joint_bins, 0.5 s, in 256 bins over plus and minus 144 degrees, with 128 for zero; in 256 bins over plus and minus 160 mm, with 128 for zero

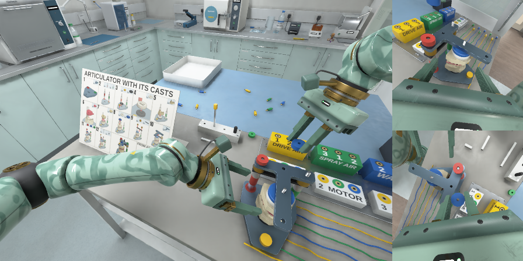R joints 108 62 -93 107 148 -104 -27, 423 -252 218, -11 32 -94, 96 27 -2, 31. L joints 65 23 -79 119 78 -48 12, 340 -126 144, -1 -87 -50, -100 1 1, 89. Torso joints 370. Base. Head 0 42. Camera 139 -1 513, 74 0 -67, 0 -100 0

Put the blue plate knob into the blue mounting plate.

127 128 130 142 132 131 121 49 128 128 128 128 128 128 128 207 128 128 128 128 128 128
